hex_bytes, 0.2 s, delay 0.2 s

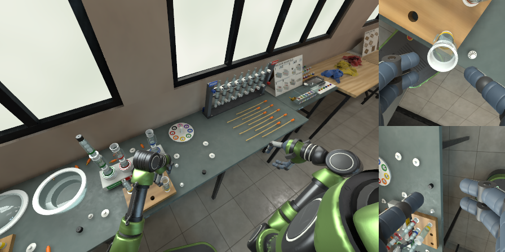R 358 583 352, -24 91 34, 52 41 -75, 41, tips 0 -29 145, 12 28 147, -12 28 147. L -123 733 332, -4 100 -7, 56 8 82, 50, tips 0 34 145, 12 -33 147, -12 -34 146. Base. Camera 1692, 0 74 67, 100 0 0

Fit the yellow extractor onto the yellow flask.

800800800800800800AD380080080080080080080080080080A818886800800800994800800800800800800800800800800800800
